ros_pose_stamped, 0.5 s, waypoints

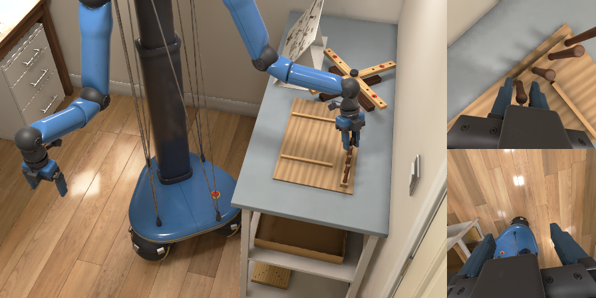R 377 -513 978, 0 0 -100, -62 -79 0, 94. L 494 540 881, 34 2 -94, 6 -100 1, 30. Base. Camera 1509 -334 2229, -64 23 -73, 36 93 -1
right_pose: {position: {x: 0.3773, y: -0.5130, z: 0.9782}, orientation: {x: 0.946, y: -0.325, z: 0.001, w: 0.001}}
right_gripper: {position: 0.0940}
left_pose: {position: {x: 0.4942, y: 0.5402, z: 0.8809}, orientation: {x: -0.984, y: -0.032, z: -0.173, w: 0.003}}
left_gripper: {position: 0.0304}
base: {forward: 0.0000, left: 0.0000, turn_left: 0.000}

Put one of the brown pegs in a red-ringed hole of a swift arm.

right_pose: {position: {x: 0.3772, y: -0.5129, z: 0.9782}, orientation: {x: 0.946, y: -0.325, z: 0.001, w: 0.001}}
left_pose: {position: {x: 0.4944, y: 0.5401, z: 0.8801}, orientation: {x: -0.984, y: -0.031, z: -0.175, w: 0.005}}
left_gripper: {position: 0.0004}
